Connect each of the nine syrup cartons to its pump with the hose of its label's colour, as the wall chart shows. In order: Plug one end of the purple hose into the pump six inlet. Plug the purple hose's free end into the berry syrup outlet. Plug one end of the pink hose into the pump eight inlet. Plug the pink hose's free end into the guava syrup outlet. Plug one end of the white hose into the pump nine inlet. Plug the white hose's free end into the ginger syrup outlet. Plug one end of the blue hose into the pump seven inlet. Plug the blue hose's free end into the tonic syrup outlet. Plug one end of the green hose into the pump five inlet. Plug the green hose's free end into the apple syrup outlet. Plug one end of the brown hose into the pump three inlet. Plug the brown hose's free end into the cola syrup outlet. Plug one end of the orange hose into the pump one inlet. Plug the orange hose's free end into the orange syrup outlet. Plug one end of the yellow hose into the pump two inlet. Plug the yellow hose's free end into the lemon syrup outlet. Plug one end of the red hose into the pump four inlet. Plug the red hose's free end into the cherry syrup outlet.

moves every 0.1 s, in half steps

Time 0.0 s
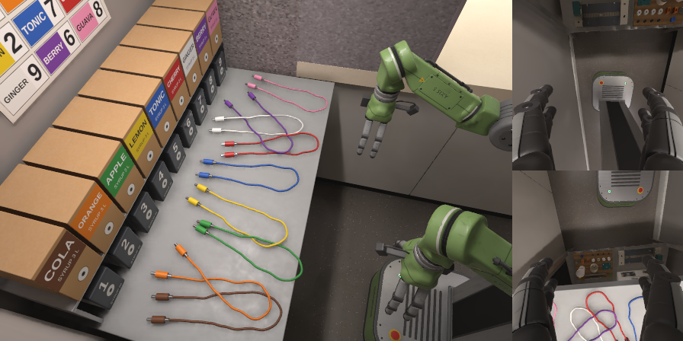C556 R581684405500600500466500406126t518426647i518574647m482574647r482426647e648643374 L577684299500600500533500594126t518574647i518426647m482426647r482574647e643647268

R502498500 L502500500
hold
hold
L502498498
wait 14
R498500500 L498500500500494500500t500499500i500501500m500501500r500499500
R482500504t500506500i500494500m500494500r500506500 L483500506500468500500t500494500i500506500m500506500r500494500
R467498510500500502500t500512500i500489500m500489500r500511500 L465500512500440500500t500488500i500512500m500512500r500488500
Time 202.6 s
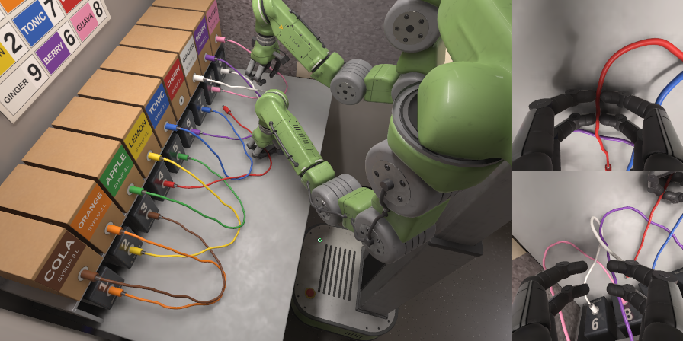C556 R503680467492600506434500425024t518480631i518520631m482520631r482480631e564650423 L502715416491598517411500454004t518510631i518490631m482491631r482510631e544663338

R502498498 Lt500496500i500505500m500505500r500494499
Lt500495499i500501499m500506499r500493498
Lt500500499m500507499r500498498
Lt500495496i500508495m500508494r500491494
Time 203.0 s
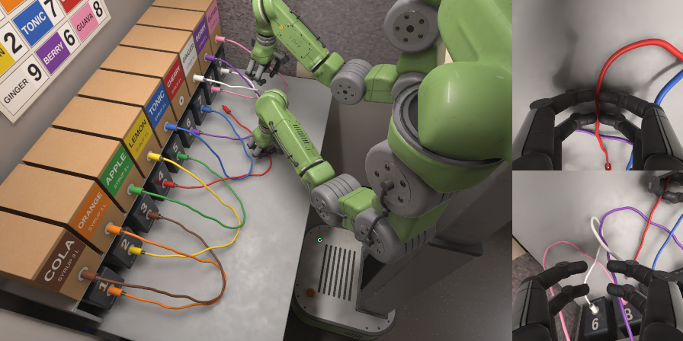C556 R503680467492600506434500425024t518480631i518520631m482520631r482480631e564650423 L502715416491598517411500454003t518509631i518489632m482492633r482509633e544663338

Lt500489492i500520488m500519486r500480486
L501500496t500482486i500528478m500526476r500471475
L512494482t500481485i500529476m500528474r500469473
L522488467500496500500i500528477m500528475r500470474
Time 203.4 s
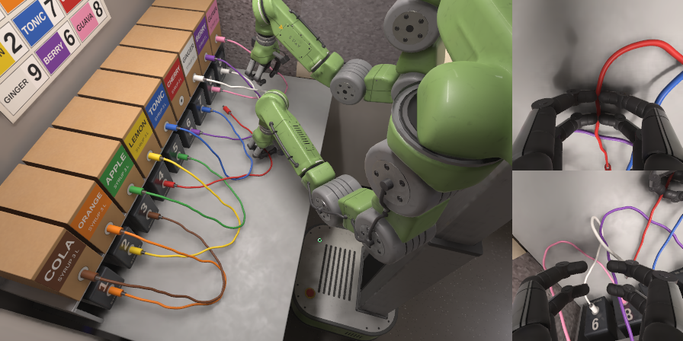C556 R502680468492600506434500425024t518480631i518520631m482520631r482480631e564650423 L503715415491598517411500454000t518508630i518492630m482493631r482509632e545664337

L529490456500492500500t501484489i500525482m500525480r500473479
L532496452500490500500i500524483m500524481r500474480
L534500451500488500500t500483488i500526481m500526479r500472478
L530498452500488500500t500484489i500523483m500524481r500474480
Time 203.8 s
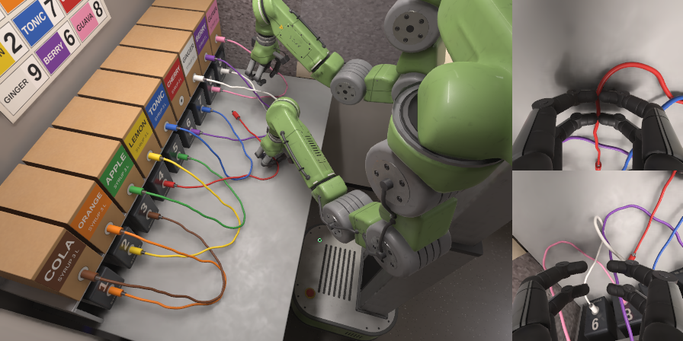C556 R503680467492600506434500425024t518480631i518520631m482520631r482480631e564650423 L509714405489598516415500447000t518508630i518492630m482493631r482509632e551666327

L527500458500490500500t500485489r500475481
L524500467500490498500t500488492i500519488m500519486r500479486
L514500480i500518488
L505500491t500490494i500516491m500516489r500482489
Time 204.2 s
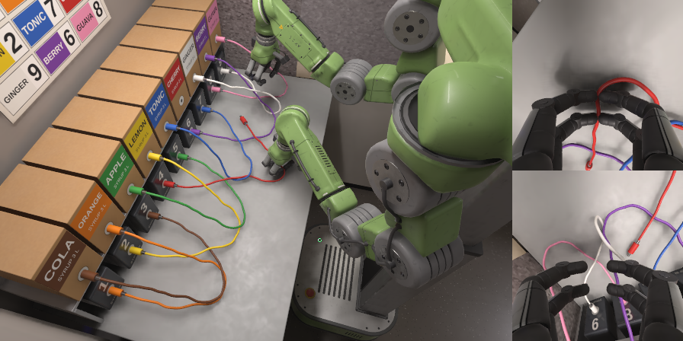C556 R503680467492600506434500425024t518480631i518520631m482520631r482480631e564650423 L514714398489598516419500442000t518508630i518492631m482493631r482509632e554667321

Li500516490m500517489r500482488
Lt500488492i500519487m500520486r500479485
Lt500486490i500521484m500522483r500477482
R501500494 Lt500484488i500524482m500525480r500474480
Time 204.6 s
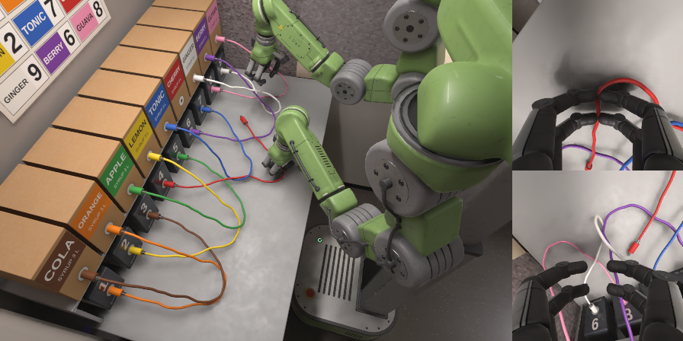C556 R503680467492600506434500425024t518480631i518520631m482520631r482480631e564650423 L514714398489598516419500442000t518508631i518492631m482493632r482509632e554667320

R495514472500506500500 Lt500482486i500526479m500527477r500472477
R488530449500516500500e507514479 Lt500481485i500528477m500529475r500470474
R481542432500522500500e513516472
R478550420500524498500
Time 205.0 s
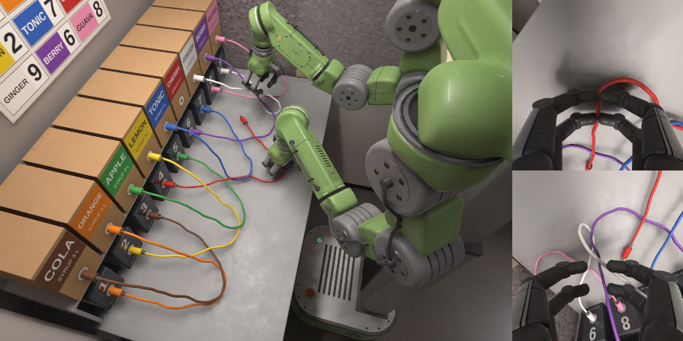C556 R500686458494600507427500432024t518480631i518520631m482520631r482480631e566653419 L514714398489598516419500442000t518508630i518492630m482493631r482508632e554666321

R477554416498524498500 Lr500471475
R478554418498524500500
R480554422498524500500
R485552427498522500500
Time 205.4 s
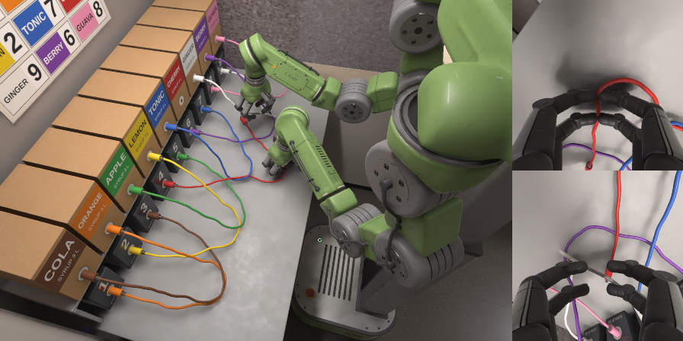C556 R495698441496600507416501446024t518480631i518520631m482520631r482480631e566661414 L514714398489598516419500442000t518508630i518492630m482493631r482508632e554667321

R489540443498518500500
R493530463498512500500
R496516482498506502500
R498508496498502502500r500499500 Lt500484489i500524482m500525480r500474480
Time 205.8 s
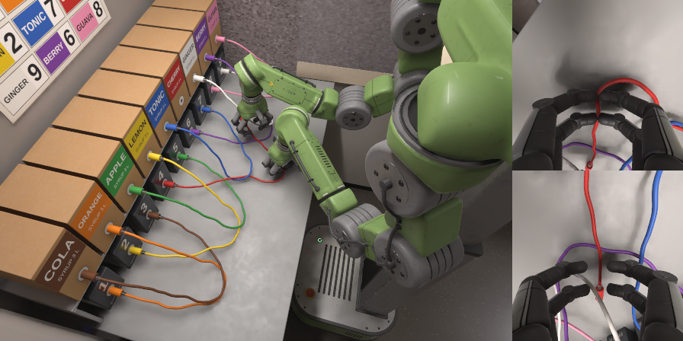C556 R492705433497600507411500455024t518480631i518520631m482520631r482481630e566664412 L514714398489598516419500442000t518508630i518492630m482493631r482508632e554667321

R500504502 Lt500488491i500519487m500520485r500479485
Lt500491494i500515491m500516489r500484489
Rr500498501 Lt500490493i500516490m500517488r500482488
Lt500490494i500515491m500517489r500483489
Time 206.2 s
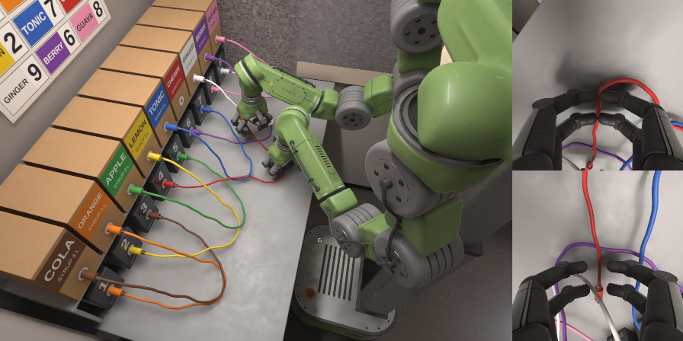C556 R492706433496600507411500455024t518480631i518520631m482520631r482481630e566665412 L514714398489598516419500442001t518509630i518492631m482492632r482509632e554667321

R504498500500500498500t500498500i500503500m500503500r500495502 Lt500489493i500516490m500517488r500482488
R515488510497500494500t500492500i500509500m500508500r500488502 Lt500490494m500517489r500483489
R525480523497500488500t500488501i500513501m500513501r500481502 Li500515491m500516489
R532476530496500486500r500482501
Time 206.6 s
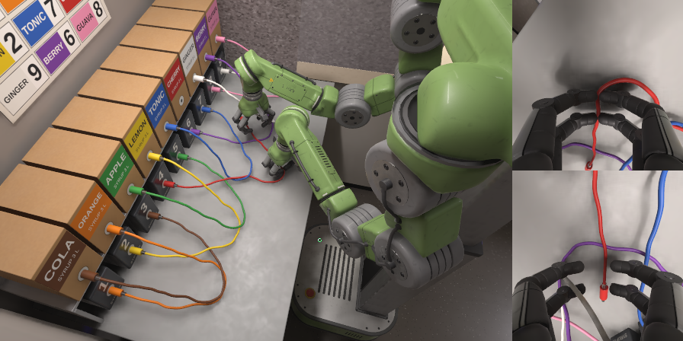C556 R494704435500600505411502455033t518475631i518524631m482524631r482475631e566663413 L514714398489598516419500442001t518509631i518492631m482492632r482509632e554667321

R534478534495500489500t500494501m500507501r500490501e501464510 Le500502500
R535480536495500491500r500496500
R533482536497500492500r500501500
R535482536500500498500r500504500 Lt500488492i500517488m500519486r500481486
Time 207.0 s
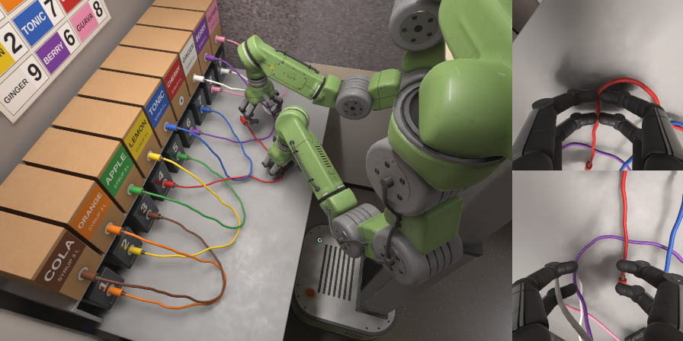C556 R502699443508600501411508455050t518467632i518533632m482533632r482462632e567656415 L514714398489598516419500442001t518509631i518492631m482492632r482509632e554667321

R535482536503500506500r500505500 Lt500486491i500520486m500521484r500478484
R532486534506500515500 Lt500485489i500522483m500524481r500475481
R528490527508502519500 Lt500483488i500525481m500526479r500473479
R516494514508502513500 Lt500482486i500527478m500528476r500471476
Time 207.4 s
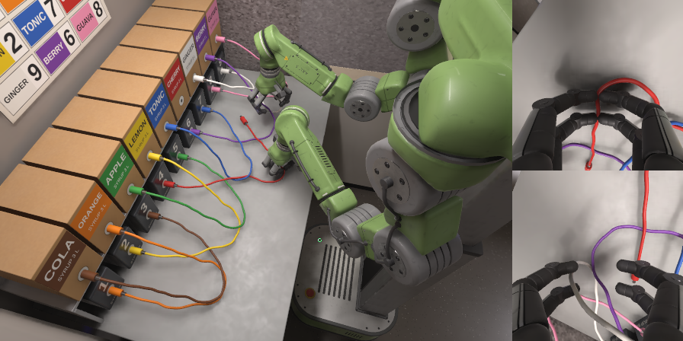C556 R508697450500600504411502455050t518467632i518533632m482533632r482466632e574659414 L514714398489598516419500442000t518508630i518492631m482492632r482508632e554667321

Lt500481485i500528477m500529475r500471474
hold
hold
R502498498 Lt500483488i500526480m500527478r500473478
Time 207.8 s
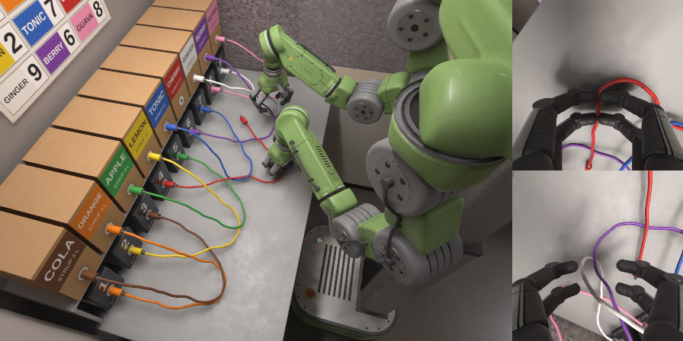C556 R509696451497600506411500455050t518467632i518533632m482533632r482466632e575659413 L514714398489598516419500442000t518508630i518492630m482492632r482508632e554667321

Lt500486491i500521485m500523483r500477483
Rt500500499i500499499m500499499r500502499 Lt500490494i500516490m500517488r500482488
R490500485496500486500t500506499i500494499m500493499r500507499 Lt501491494i500514491m500516489r500484489
R471504465490498471500t500511499i500488499m500488499r500512499 Lt500490493i500515490m500517488r500483488
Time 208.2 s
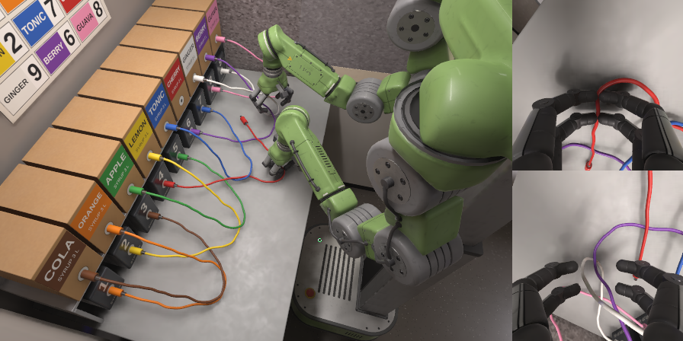C556 R508696450500600505411503455048t518468632i518531631m482532631r482468632e573658414 L514714398489598516419500442000t518509631i518492631m482492632r482508632e554667321

R459508449495498474500t500511499r500511499e445448509 Lt500489493i500517489m500518487r500482487e500502500
R456510441505500489500i500494499m500495499r500506499e471468494 Lt500487491i500519486m500521484r500479484e500504500
R458518441508500501500i500496500m500496500r500504500e484500486 Lt500486490i500521485m500522483r500477483
R461526446509500507500i500498500m500498500r500502500e488522485 Lt500490493i500516490m500517488r500483488e500500500
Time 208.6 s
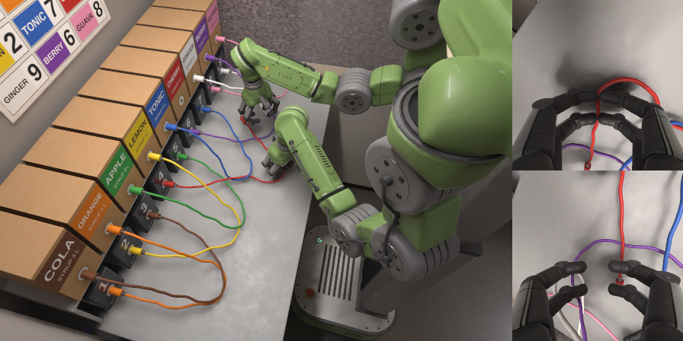C556 R499699439512599506412513455027t518479631i518522631m482522630r482478631e564652414 L513714398489598516419500442000t518508631i518492631m482492632r482508632e554668321

R467528458509500509500r500502500 Lt500491494i500515491m500516489r500484489
R472524469507500511500t500499499i500496498m500496498r500504498
R482520484t500499500i500499500m500499500r500501500 Lt500490494m500517489r500483489
R492510499t500501500i500501500m500501500 Lt500488492i500518488m500520486r500480486
